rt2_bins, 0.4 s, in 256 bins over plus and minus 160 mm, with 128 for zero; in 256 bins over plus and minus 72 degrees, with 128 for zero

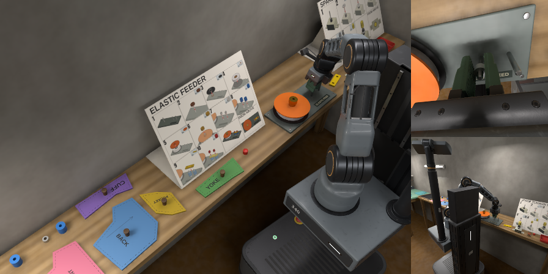R -206 -378 862, 3 -17 -99, -99 -14 0, 16. Base. Camera 826 333 1906, -39 -53 -75, -81 58 0

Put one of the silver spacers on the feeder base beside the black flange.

0 128 128 107 128 128 128 254 128 128 128
